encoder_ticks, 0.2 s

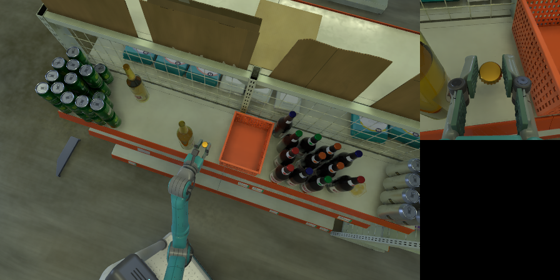R joints -44 24 118 -19 -77 -170, 854 430 1062, 84 37 -40, 42 -91 4, 29. Camera 673 186 2171, 19 21 -96, 76 -66 0
1547,2323,3388,1829,1168,116,29

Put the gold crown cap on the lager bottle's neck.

1526,2348,3435,1800,1147,127,0
